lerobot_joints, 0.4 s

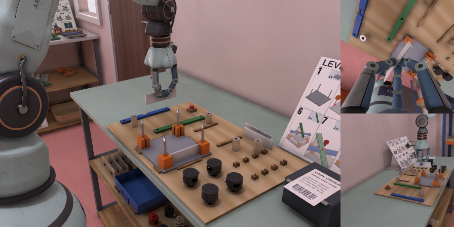R joints -3 14 111 1 45 106, 426 31 171, 2 3 -100, -24 -97 -3, 2, tips 0 -11 147, 8 5 145, -5 5 146. Torso joints 244. Base. Camera -223 -582 517, 67 60 -42, 66 -75 -3
{"j1.pos": -3.2, "j2.pos": 13.9, "j3.pos": 111.2, "j4.pos": 1.4, "j5.pos": 44.6, "j6.pos": 106.0, "grip.pos": 1, "thumb_x.pos": 0.0, "thumb_y.pos": -11.0, "thumb_z.pos": 146.8, "index_x.pos": 7.5, "index_y.pos": 5.2, "index_z.pos": 145.3, "middle_x.pos": -5.1, "middle_y.pos": 4.6, "middle_z.pos": 146.0, "t1.pos": 244.3, "forward.pos": 0.0, "left.pos": 0.0, "turn_left.pos": 0.0}

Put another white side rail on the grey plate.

{"j1.pos": -0.4, "j2.pos": 17.8, "j3.pos": 119.0, "j4.pos": 4.8, "j5.pos": 33.0, "j6.pos": 103.1, "grip.pos": 0, "thumb_x.pos": 0.0, "thumb_y.pos": -3.5, "thumb_z.pos": 143.0, "index_x.pos": 1.9, "index_y.pos": 1.3, "index_z.pos": 141.9, "middle_x.pos": 1.9, "middle_y.pos": -1.3, "middle_z.pos": 141.4, "t1.pos": 244.2, "forward.pos": 0.0, "left.pos": 0.0, "turn_left.pos": 0.0}
